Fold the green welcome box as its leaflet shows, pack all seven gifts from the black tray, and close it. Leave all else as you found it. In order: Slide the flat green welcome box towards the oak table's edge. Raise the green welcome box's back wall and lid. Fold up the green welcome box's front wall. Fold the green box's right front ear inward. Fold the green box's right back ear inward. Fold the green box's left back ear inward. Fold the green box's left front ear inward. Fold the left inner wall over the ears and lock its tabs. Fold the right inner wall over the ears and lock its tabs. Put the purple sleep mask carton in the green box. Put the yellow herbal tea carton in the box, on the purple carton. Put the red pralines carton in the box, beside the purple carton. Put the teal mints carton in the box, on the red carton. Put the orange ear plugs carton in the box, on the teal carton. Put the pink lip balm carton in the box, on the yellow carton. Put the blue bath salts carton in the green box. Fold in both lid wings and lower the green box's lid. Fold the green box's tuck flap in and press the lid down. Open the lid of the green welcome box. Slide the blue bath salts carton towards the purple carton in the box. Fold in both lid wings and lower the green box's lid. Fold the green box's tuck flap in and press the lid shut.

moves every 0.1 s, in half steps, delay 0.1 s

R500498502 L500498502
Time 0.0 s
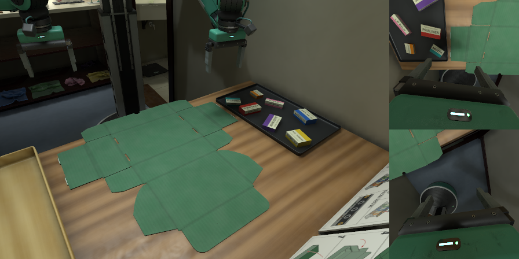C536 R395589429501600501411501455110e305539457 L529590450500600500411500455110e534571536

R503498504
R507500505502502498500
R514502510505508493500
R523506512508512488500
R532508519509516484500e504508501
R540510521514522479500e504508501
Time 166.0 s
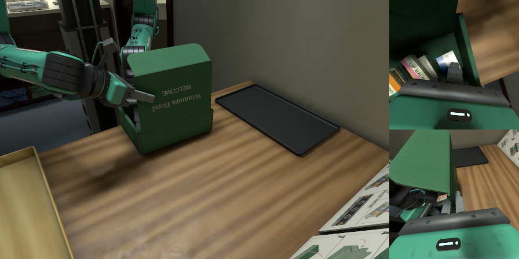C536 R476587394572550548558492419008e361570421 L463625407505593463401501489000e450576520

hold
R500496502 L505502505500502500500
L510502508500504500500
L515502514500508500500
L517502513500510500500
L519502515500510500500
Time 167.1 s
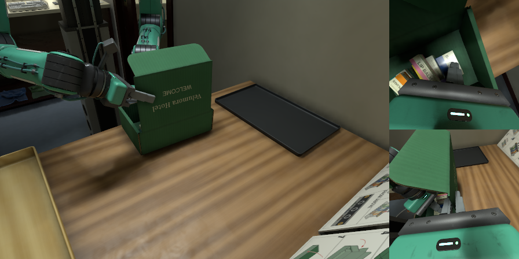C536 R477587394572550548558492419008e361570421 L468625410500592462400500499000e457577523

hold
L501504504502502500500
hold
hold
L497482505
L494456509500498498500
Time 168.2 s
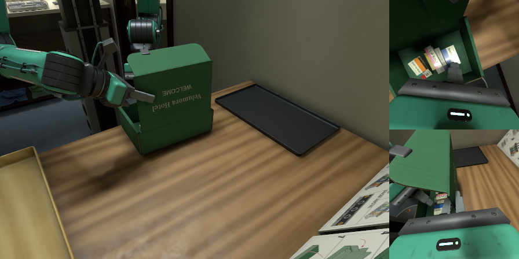C536 R476587393573550548558492419008e361570421 L470606421506593463400506499000e460577534

L596462602495558495500
L608466590489562506500
L616468578484564515500e643450594
L618466554475566517500e629442574
L617464527462566515500e613440550
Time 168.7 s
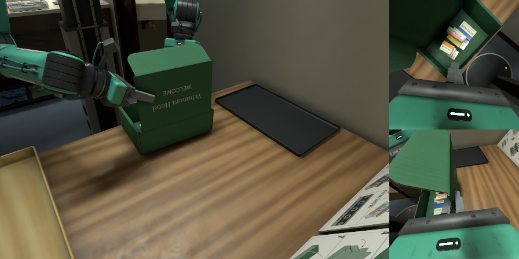C536 R477587394572550548558493419008e361570421 L497596444482588456414507550000e494567559

L612466500454562517500e594452511
L604470477455556522500e577470465
L574478448470540536500
L544484429486524545500
L515490446498512533500
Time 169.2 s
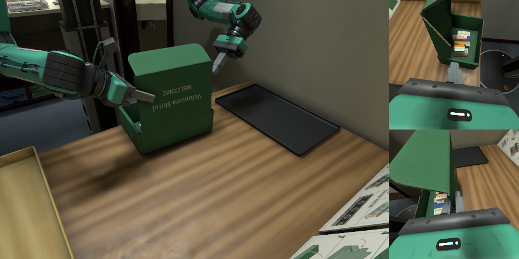C536 R477587394572550548558493419008e361570421 L522590439442562448442512580000e513560547

L502494479
hold
hold
hold
hold
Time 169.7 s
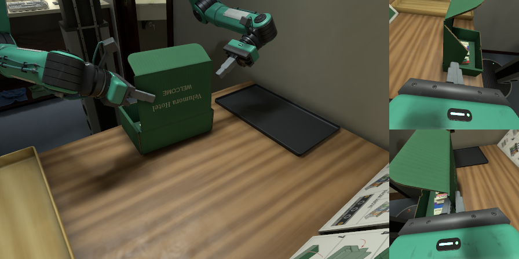C536 R477586394572550547558492419008e361570422 L523589435434556450443507582000e514560543

L497498496
L495498497
hold
hold
hold
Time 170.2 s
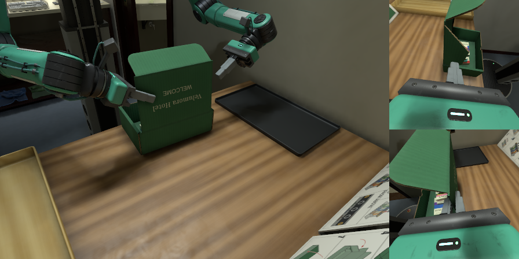C536 R477587394572550548558493419008e361570421 L523589434434556450443507582000e514561542

hold
L477496486
L456496471
L445496465
R494498503498500498500 L448498471
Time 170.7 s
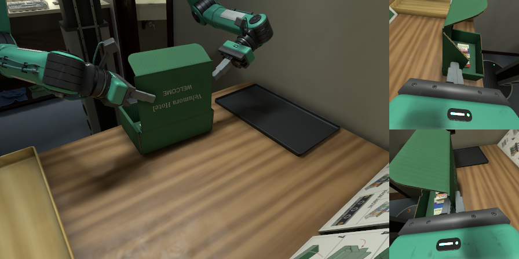C536 R477587394572550548558493419008e361570421 L516589429434556450443507582000e511562540

R489502516486500490500 L458506493
R483508530470500481500 L470516516
R479512539463498476500 L475522529
R477514539463498474500 L479524530
R478520537462498472500 L480528526
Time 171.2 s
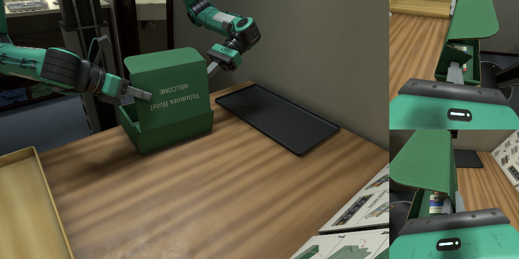C536 R473589400580548535555464424008e351573431 L509593432434556450443507582000e507564544

R481522532463498474500 L484530521
R483524532461498475500e462508558 L485532519
R483528532461498475500e464506557 L487536519
R483532530461498475500e467502553 L487536517
R486532525463498478500 L493528518499498496540
